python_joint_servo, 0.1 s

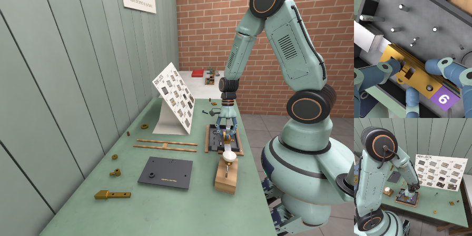R joints 36 19 138 35 35 21, 233 -106 34, -3 33 -94, 1 -94 -33, 37, tips 0 -27 147, 23 13 147, -23 13 147. Torso joints 274. Base. Camera 317 599 524, 21 -85 -49, -98 -21 -6
arm.servo_j([0.622, 0.327, 2.417, 0.610, 0.608, 0.364])
arm.gripper.move(0.037)
arm.move_thumb(0.000, -0.027, 0.147)
arm.move_index(0.023, 0.013, 0.147)
arm.move_middle(-0.023, 0.013, 0.147)
torso.move(0.274)
base.move(0.000, 0.000, 0.000)

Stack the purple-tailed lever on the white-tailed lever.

arm.gripper.move(0.039)
arm.move_index(0.024, 0.014, 0.147)
arm.move_middle(-0.024, 0.014, 0.146)
